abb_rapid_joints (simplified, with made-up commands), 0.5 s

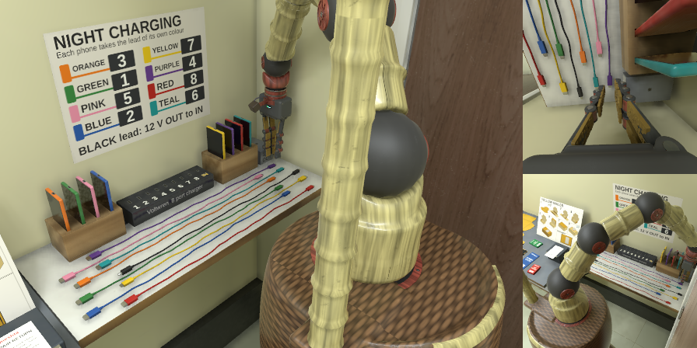R joints 34 40 23 75 1 40 58, 586 -377 57, 0 1 -100, 100 -5 0, 20. Torso joints 260. Base. Camera -239 533 695, 60 -62 -51, -72 -70 0
MoveAbsJ [34.4,40.2,23.4,75.5,0.7,40.5,57.9], v10, fine, tool0;
g_MoveTo 19.6;
Set_torso [260.3];
Set_base [0.0,0.0,0.0];

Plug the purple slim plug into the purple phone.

MoveAbsJ [33.1,39.7,24.7,76.9,0.4,37.6,61.4], v50, fine, tool0;
Set_base [-0.1,0.1,0.0];
